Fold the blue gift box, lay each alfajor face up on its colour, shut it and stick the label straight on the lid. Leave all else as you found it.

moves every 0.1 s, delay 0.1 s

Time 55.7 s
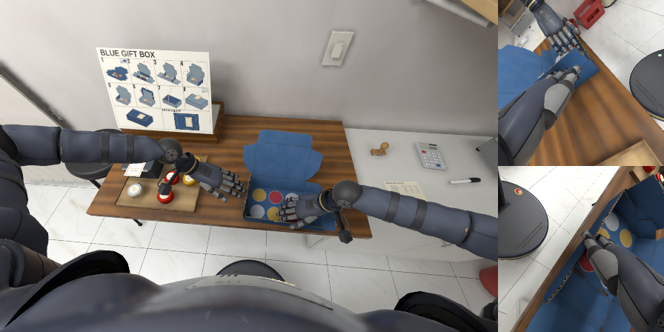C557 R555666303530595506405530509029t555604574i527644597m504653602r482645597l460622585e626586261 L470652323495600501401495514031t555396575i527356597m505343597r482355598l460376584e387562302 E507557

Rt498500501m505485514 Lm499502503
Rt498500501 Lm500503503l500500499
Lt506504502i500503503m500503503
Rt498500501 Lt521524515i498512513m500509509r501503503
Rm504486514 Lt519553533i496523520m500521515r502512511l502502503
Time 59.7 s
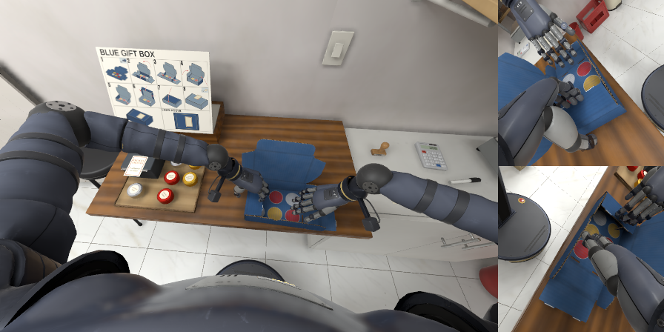C557 R567649303530595496406530513029t555604575i527644597m506652604r482645597l460622585e634574255 L502653318497600501401497514064t515493624i521415625m504414625r487413621l472411609e411567318 E507557

R558498517499497497500t501500500e507483489 Lm499492501
R553502528499497497500e501494501 Li500498500
R541506541500497499500t501500500e495503517 Lm499491501
R528508552500496500500t499500500e488512531
R513509559500495501500t499500500e481518542
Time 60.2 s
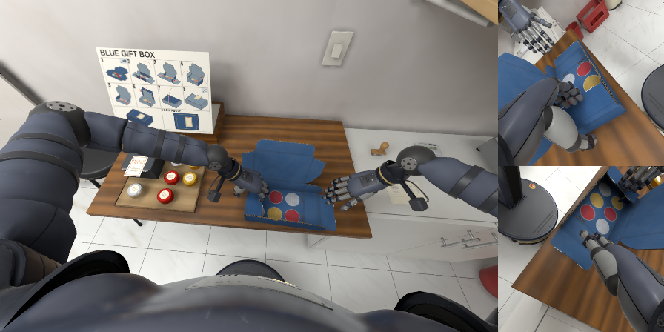C557 R595648315533594497406533508030t557604574i527644597m505653602r482645597l460622585e636568252 L502653318496600501401496514064t515493624i521414625m504414625r487413621l472411609e410567318 E507557

R499510561500495502500e474519549
R483509556500496503500
R467508547500496504500
R453507534501496504500
R443506522501497504500
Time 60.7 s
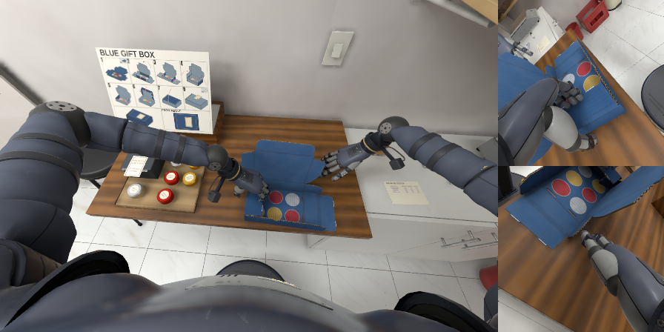C557 R589653346527596499404527499030t556604574i527644597m505653602r482645597l460622585e618579280 L502653318496600501401496514065t515493624i521413625m504413625r487413621l472411609e410567317 E507557

R441504512e477508522 Lm500492502
R443502506e480505518
R454500500e486504511
R468501494e492503505
R481501491 Lm499494501
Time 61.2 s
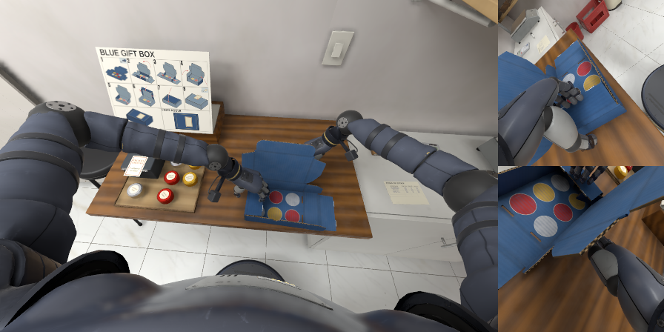C557 R561654350525597500403525498030t556604574i527644597m505653602r482645597l460622585e609582288 L502653318497600501401497514065t515493624i521413625m504412626r487413621l472411609e411567317 E507557

R488501489t499501500
R494500490500500501500 Lm499498500
R496500492t501500500 Lm500498500
Lm500498500
R498500499t502500499 Lm500499500
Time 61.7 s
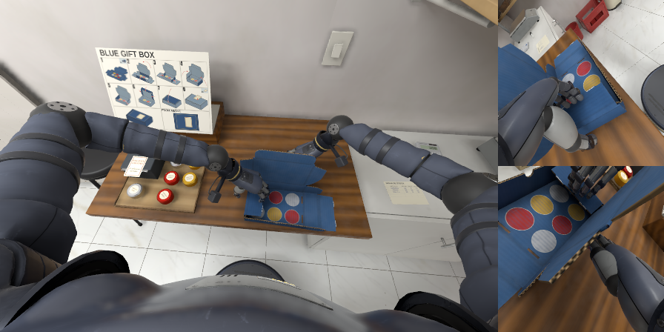C557 R555655346524597500403524498028t553605575i527644597m505653602r482645597l460622585e610583287 L502653318496600501401496514066t515493624i521413625m504410626r487413621l472411609e410567317 E507557

Rt503500499
hold
Rt504499499 Lm500500501
hold
R501500499 Lt500498500i500502500r500502500l500501500
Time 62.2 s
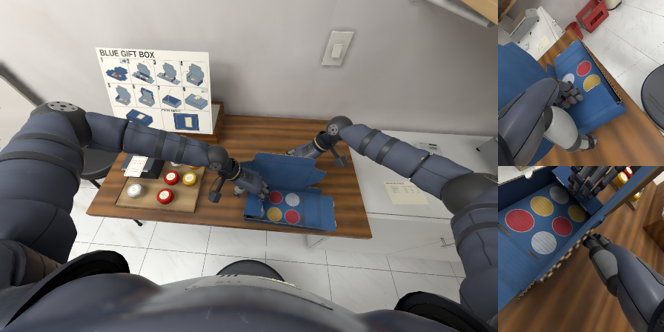C557 R555655345524597500403524498029t554605574i527644597m505653602r482645597l460622585e610583287 L502653318496600501401496514066t515493624i521413625m504411625r487413621l472411609e411567318 E507557

L499506500t500497500i500503500m500505500r500503500l500502500
Rt503499500 L500510500t500496500i500504500r500504500l500504500
R500500500 L500513500t500496500i500504500m500505500r500504500l500504500
Rt504498500 L499515500t500495500i500504500m500505500r500504500l500504500
Rt505498500 L498516500t500496500i500503500m500505500r500504500l500503500
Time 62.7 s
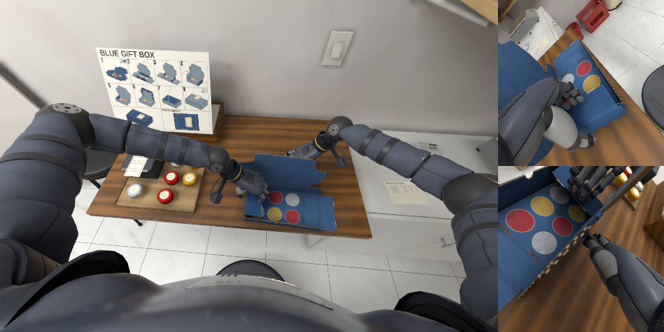C557 R555655345524597500403524498029t555605574i527644597m505653602r482645597l460622585e610583287 L503655318497600501401497514057t515489624i521419625m504416625r488417621l472416609e412569318 E507557

Rt503498500 L498513500t500496500i500504500r500504500l500504500
L497510500t500496500i500504500m500504500r500504500l500504500e505501502
Rt501499500 L497509500t500496500i500500501m500501500r500505500l500504500e503501501
R502500502 L498508500t500496500i500499500m500499500r500505500l500504500
R504501505 L498507500t500496500m500498501r500505500l500504500
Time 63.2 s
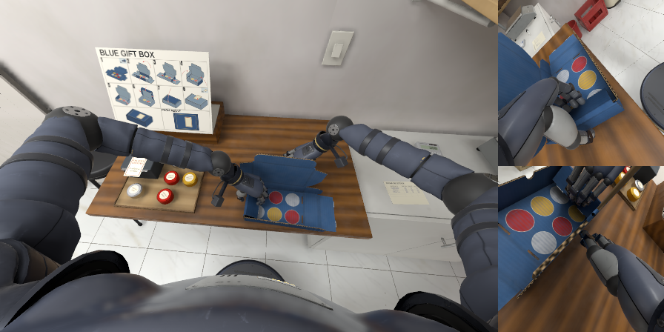C557 R555655345524597500403524498030t557603574i527644597m505653602r482645597l460622585e610583286 L503661318496600501401496514045t515483624i521423625m504421625r488424622l472422609e414571318 E507557

R510500508t499501501 L498506500t500496500r500501500l500504500
R518500509t498501500 L499505500t499496500r500499500l500505500
R528500506t498501500 L498505500t499496500l500505500
R537500502 L497505500t500497500l500505500
R543500500 L496504500t500497500l500505500
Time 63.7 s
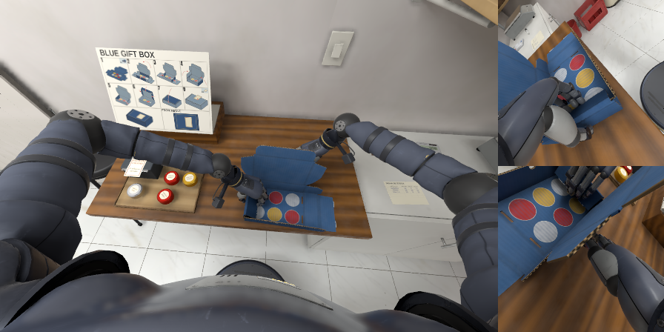C557 R563655349524597500403524498030t556604574i527644597m505653602r482645597l460622585e611582286 L503663317496600501401496514041t515477624i521422625m504419625r487425621l472429609e414572318 E507557

R545501499500499499500 L496502500500501501500t500497500l500505500
R544503504500498497500e508493496 Lt500497500l501505500
R540504511500498495500 L498501501500501500500t500499500m500501500l500496500
R537506518500498493500 L498501501t500495498i500504500m500502499r500501500l500488500
R532507521501497492500 L498501501500501500500t500494498i500505500m500503499l500489500
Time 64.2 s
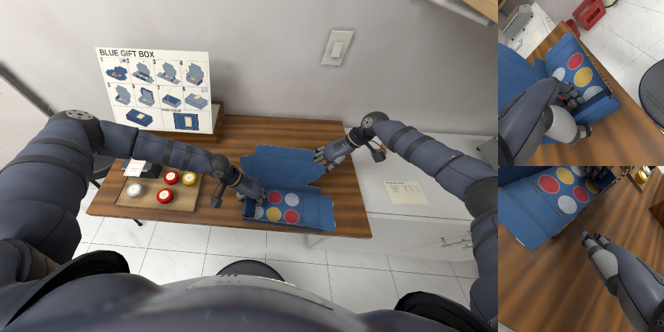C557 R586655351528596501404528496030t556604574i527644597m505653602r482645597l460622585e615579283 L501663318495600501401495515038t515474624i521421625m504419625r487425621l472435609e413572318 E507557

R525506519501497493500 L498501500t500495499
R517504514500498495500 L499500500500501500500r500502500
R510502507500498497500 L499500500t500495499i500505499
Lt500494498i500506499m500502500l500501500
Lt500492498r500502500
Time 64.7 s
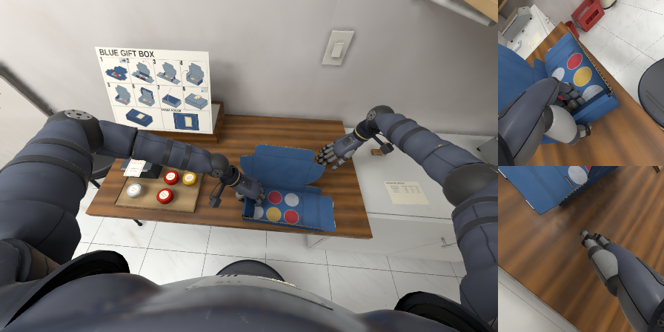C557 R599658359537593503407537492030t556604574i527644597m505653602r482645597l460622585e609579289 L501664318495600501402495517033t515471624i521423625m504422625r487426622l472424609e413572317 E507557

Lt500492498i500506500r500502500
Lt501491498m500502500r500503499
Lt501491498i500507499m500502500r500503499l500501500
Lt501490498i500508499m500502500
Lt501490497i500509498m500503499r500502500l500502500
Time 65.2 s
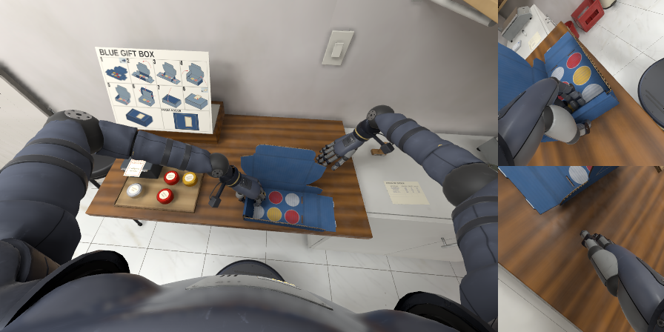C557 R599658359537593503408537491030t556604574i527644597m505653602r482645597l460622585e609579289 L501664318495600501402495517027t515467623i521426625m504425625r487428621l472425609e413572317 E507557

Lt500489497i500509498m500503499r500502500
Lt500489497i500510498m500503500r500501500l500502500
Lr500501500
L500499499t501490497i500511498m500503500r500502500l500502500
Lt501489496i499512497m500504499l500502500
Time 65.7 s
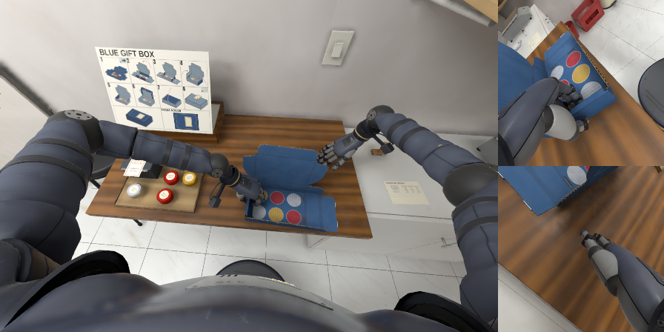C557 R599658359537593503408537492030t556604574i527644597m505653602r482645597l460622585e609579289 L501664318495600501402495517016t515460622i521430625m504429624r487431621l472428609e413572317 E507557

R500500500 L499499499t501488496i499512497r500502500l500502500
Lt501488496i499512497m500503500r500502500l501502500
Lt502487495i500513496m500504499
L500500500500501499500t502486494i500514496m500505499r500503500l500502500
L499499499499502496500t502484494i500515496l500502500
